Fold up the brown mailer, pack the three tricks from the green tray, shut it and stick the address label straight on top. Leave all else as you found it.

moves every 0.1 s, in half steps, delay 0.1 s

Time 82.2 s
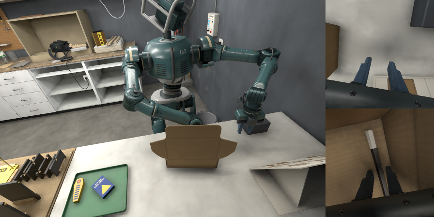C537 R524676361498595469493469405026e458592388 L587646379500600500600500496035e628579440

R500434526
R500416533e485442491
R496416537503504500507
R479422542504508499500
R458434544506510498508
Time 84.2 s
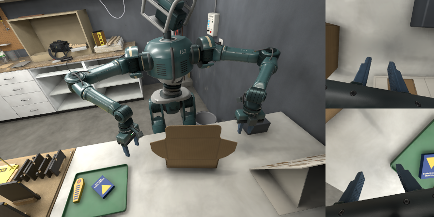C537 R446654364498600491456491411071e389575411 L587646379500600500600500496035e628579440

R424516410506512498505
R422516408506512498500
R425518412506512498505
R427518415506512498500
R431516419506512498500
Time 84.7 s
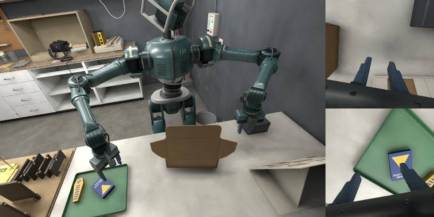C537 R425658340500600498446498416082e394578406 L587647379500600500600500496035e628580440

R455510446504508499500
R483504478
R499500496498500501500
R503500500
R501502502
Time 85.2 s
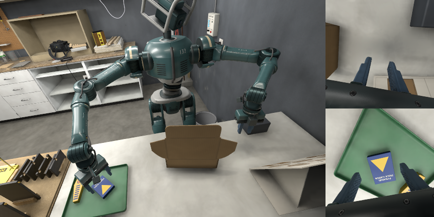C537 R417660331500600500442500419082e402582400 L587646379500600500600500496035e628579440

R489518506
R477538513
R471550515
R474548513
R486542508
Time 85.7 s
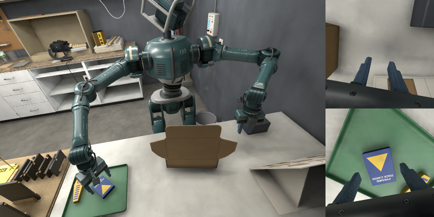C537 R412668333500600500442500419082e400585401 L587646379500600500600500496035e628580440

R495534504
R500532500
R500530500
R500520500
hold
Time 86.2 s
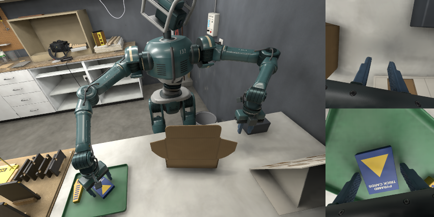C537 R411677334500600500442500419082e402590401 L587647379500600500600500496035e628580440

R500500500
R500500500500500500471
hold
hold
hold
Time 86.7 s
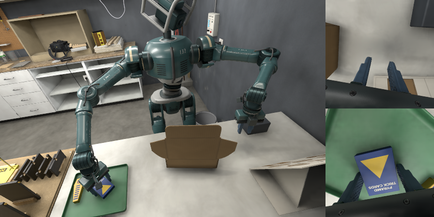C537 R411678334500600500442500419066e402590401 L587647379500600500600500496035e628580440

hold
hold
R500476500
R504450505500498500500
R523430523500492500500
R545424544500486500500
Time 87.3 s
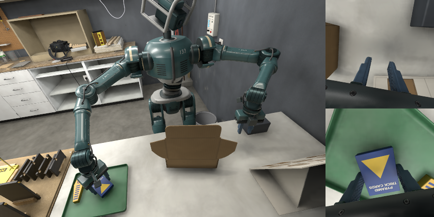C537 R412673334500600500442500418065e400587402 L587647379500600500600500496035e628580440

R556424555500482500500e458450534
R561432561501482502500e467458529
R569448568503482500500e477468526
R574462571502482499500
R579478578502482499500
